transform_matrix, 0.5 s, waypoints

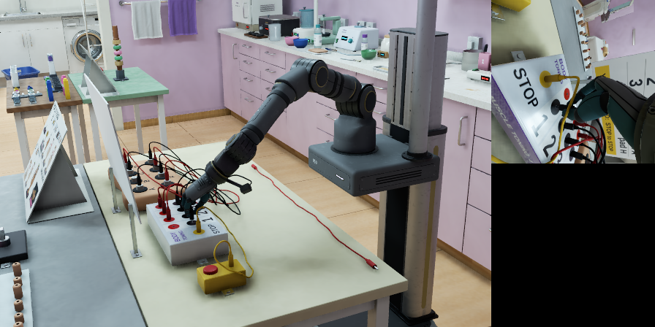R 648 173 852, 11 -46 -88, 98 19 2, 1, tips 13 30 105, 13 49 106, 6 38 55. Base. Camera 974 1468 1456, -33 -88 -34, -93 36 -4
matrix: -0.158 0.981 0.108 0.648 0.868 0.191 -0.459 0.173 -0.471 0.022 -0.882 0.852; gripper: 0.001; thumb: 0.013 0.030 0.105; index: 0.013 0.049 0.106; middle: 0.006 0.038 0.055
base: 0.000 0.000 0.000

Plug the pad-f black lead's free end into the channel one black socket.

matrix: -0.158 0.981 0.108 0.648 0.868 0.191 -0.459 0.172 -0.471 0.021 -0.882 0.851; gripper: 0.000; thumb: 0.014 0.044 0.100; index: 0.015 0.034 0.101; middle: 0.006 0.038 0.053
